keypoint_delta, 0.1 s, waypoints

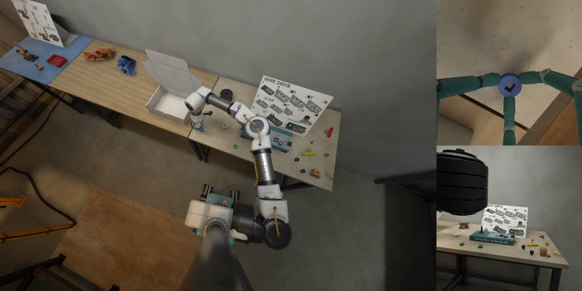R -133 915 475, 0 100 0, -34 0 -94, 24, tips 0 -18 198, 17 10 199, -16 9 199. Base. Camera 954, -1 94 35, 100 1 0

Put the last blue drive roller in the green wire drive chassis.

R522451496495500484505499512t500514495i478489492m521487492 B499500500
